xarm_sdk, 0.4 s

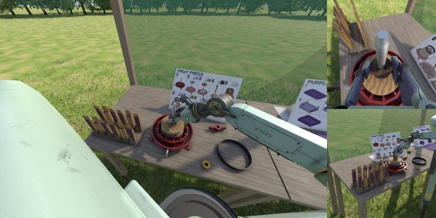R 550 246 928, -2 70 -71, 100 5 1, 49. Base. Camera 220 51 1352, 56 45 -69, 62 -78 0
arm.set_servo_cartesian([550.2, 245.5, 927.9, 178.9, -44.4, 93.5])
arm.set_gripper_position(349)
base.move(0.0, 0.0, 0.0)

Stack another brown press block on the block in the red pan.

arm.set_servo_cartesian([553.0, 235.5, 940.2, 178.9, -44.4, 93.4])
arm.set_gripper_position(578)
